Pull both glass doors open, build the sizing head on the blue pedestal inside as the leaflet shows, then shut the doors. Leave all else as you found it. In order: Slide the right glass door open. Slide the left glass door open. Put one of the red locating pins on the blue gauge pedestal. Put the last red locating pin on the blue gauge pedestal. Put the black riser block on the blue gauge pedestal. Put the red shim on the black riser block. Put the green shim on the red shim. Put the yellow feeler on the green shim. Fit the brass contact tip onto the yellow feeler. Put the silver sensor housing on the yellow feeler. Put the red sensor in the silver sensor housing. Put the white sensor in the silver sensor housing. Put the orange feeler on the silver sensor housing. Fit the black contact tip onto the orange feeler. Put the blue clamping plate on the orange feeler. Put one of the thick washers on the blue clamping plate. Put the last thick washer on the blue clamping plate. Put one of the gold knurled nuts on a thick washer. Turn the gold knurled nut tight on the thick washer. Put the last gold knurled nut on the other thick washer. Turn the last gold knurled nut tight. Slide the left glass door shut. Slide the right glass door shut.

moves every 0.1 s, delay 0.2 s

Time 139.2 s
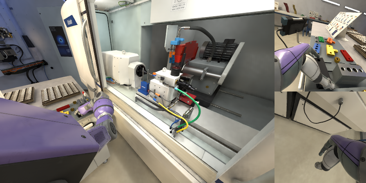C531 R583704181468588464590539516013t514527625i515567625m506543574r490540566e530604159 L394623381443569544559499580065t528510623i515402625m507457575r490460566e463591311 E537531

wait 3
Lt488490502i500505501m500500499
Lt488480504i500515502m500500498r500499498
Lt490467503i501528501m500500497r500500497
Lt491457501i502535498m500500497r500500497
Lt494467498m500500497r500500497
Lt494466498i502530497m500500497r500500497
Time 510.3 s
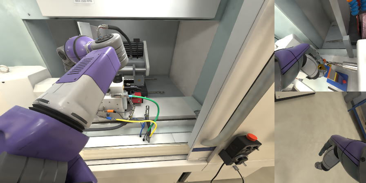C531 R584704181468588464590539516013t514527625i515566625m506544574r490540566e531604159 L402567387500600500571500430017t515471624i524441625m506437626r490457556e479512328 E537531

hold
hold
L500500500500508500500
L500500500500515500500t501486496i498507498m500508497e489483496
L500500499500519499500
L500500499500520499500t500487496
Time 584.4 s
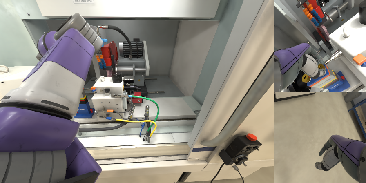C531 R583704181468588464590539516014t514527625i515567625m506544574r490540566e530604159 L402569387500600500498500400016t518469624i523440625m505437624r489457555e458502325 E537531

L497500501500506501500
L497500501500508501500
L497500501499511501500
L496500501499512501500
L496500501500511501500
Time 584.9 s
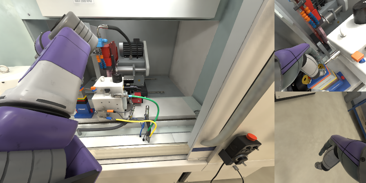C531 R583704181468588464590539516014t514527625i515567625m506544574r490540566e530604159 L402569387500600500487500401016t518469624i523440625m505437624r489457555e454502325 E537531

hold
hold
L499501501500500500500
hold
hold
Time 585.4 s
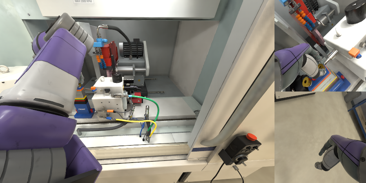C531 R583704181468588464590539516014t514527625i515567625m506544574r490540566e530604159 L402569387500600500478500402016t518469624i523440625m505437624r489457555e452502325 E537531

hold
L499501501500500500500i499510497
hold
hold
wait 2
L499500501t495486495i499504498m501507497
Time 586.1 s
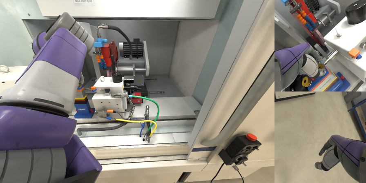C531 R583704181468588464590539516014t514527625i515567625m506544574r490540566e530604159 L402569387501600500479501402015t517469624i524441625m505436624r489457555e452502325 E537531

Lt499499500i500501500m500501500
Lt500501500i500499500m500499500
Lt499501500i500498500m500499500
Lt499501500i500497500m500498500
Lt499502500i500497500m500497500
Lt497508499i500490500m500492500r500501503
Lt496510499i499489500m501492500r501503506
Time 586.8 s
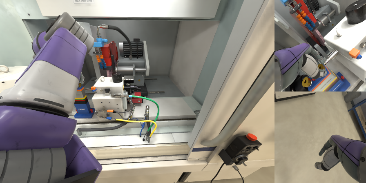C531 R583704181468588464590539516014t514527625i515567625m506544574r490540566e531604159 L402569387501600500479500402021t519472625i525438625m505434625r489457555e452502325 E537531

Lt497507500m501495500r501503507
Lt499502500r500501506
Lr500500505
Lt500499500
hold
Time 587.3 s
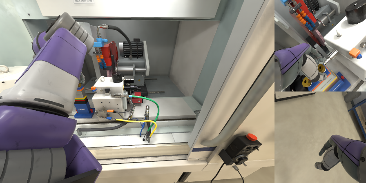C531 R583704181468588464590539516014t514527625i515567625m506544574r490540566e531604159 L402569387500600500479500402039t515481624i524427625m506426625r490460563e452502325 E537531

hold
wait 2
L500500499499501501500
L500500499499502501500
hold
hold
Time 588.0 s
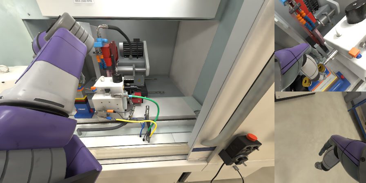C531 R583704181468588464590539516014t514527625i515567625m506544574r490540566e531604159 L402569386500600499477499403038t515480624i524427625m506426625r490460566e453502325 E537531

L499488498500498500500
L497477496500494500500
L498475490500489500500
L499483485500483500500
L500487482500480500500
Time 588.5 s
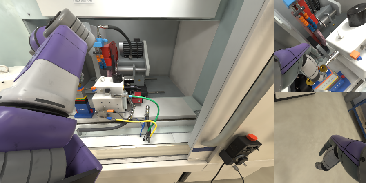C531 R584704181468588464591539516014t514527625i515567625m506544574r490540566e531604159 L402562384500600499485499401038t515480624i524427625m506426625r490460566e456499324 E537531

L500488481500480500500e526488493
L500488482500481500500
L500488484500483500500
L500491487499486500500
L501493491499489500500
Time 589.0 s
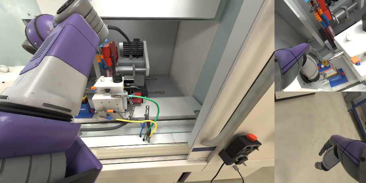C531 R584704181468588464590539516014t514527625i515567625m506544574r490540566e531604159 L402556375500600500519500402038t515480624i524427625m506426625r490460566e468494321 E537531

L500496495500494500500
L500499498500497500500
hold
hold
hold
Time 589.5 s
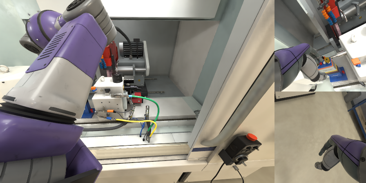C531 R584704181468588464590539516014t514527625i515567625m506544574r490540566e531604159 L402554373500600500529500404038t515480624i524427625m506426625r490460566e472494320 E537531

Lt500503501i500495501m500498501r500500501
Lt500513502i499487502m500490502r500502513
Lt500523501i498476501m499479502r498490539
Lt500524499i498476499m498474500r497453554
Lt500520497i498484498m498478499r496436540
Li499491497m499487498r499452517
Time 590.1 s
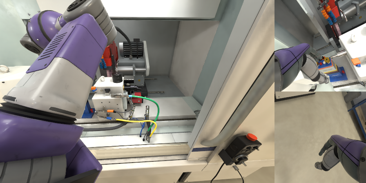C531 R584704181468588464590539516014t514527625i515567625m506544574r490540566e531604159 L402554373500600500529500404081t515501626i522403627m505407627r488450607e472494320 E537531

Lr501478500
Lr501489498
B500500501
B496502509
B490506525
